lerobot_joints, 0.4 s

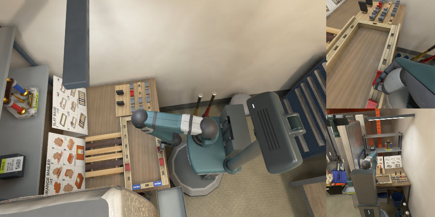R joints 12 81 137 -61 95, 320 -22 80, 47 51 -72, 0 -81 -58, 0, tips 15 38 125, 16 54 126, 6 44 68. Torso joints 895. Base. Camera 265 345 1640, 1 -41 -91, -100 5 -3
{"j1.pos": 11.8, "j2.pos": 81.2, "j3.pos": 136.8, "j4.pos": -60.5, "j5.pos": 95.1, "grip.pos": 0, "thumb_x.pos": 15.0, "thumb_y.pos": 37.5, "thumb_z.pos": 124.7, "index_x.pos": 16.3, "index_y.pos": 53.8, "index_z.pos": 125.6, "middle_x.pos": 6.5, "middle_y.pos": 43.7, "middle_z.pos": 67.5, "t1.pos": 894.7, "forward.pos": 0.0, "left.pos": 0.0, "turn_left.pos": 0.0}

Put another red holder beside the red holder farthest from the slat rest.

{"j1.pos": 10.0, "j2.pos": 84.4, "j3.pos": 134.1, "j4.pos": -61.0, "j5.pos": 97.0, "grip.pos": 0, "thumb_x.pos": 15.3, "thumb_y.pos": 41.6, "thumb_z.pos": 123.5, "index_x.pos": 16.6, "index_y.pos": 50.3, "index_z.pos": 124.0, "middle_x.pos": 6.5, "middle_y.pos": 43.6, "middle_z.pos": 67.2, "t1.pos": 894.6, "forward.pos": 0.0, "left.pos": 0.0, "turn_left.pos": 0.0}
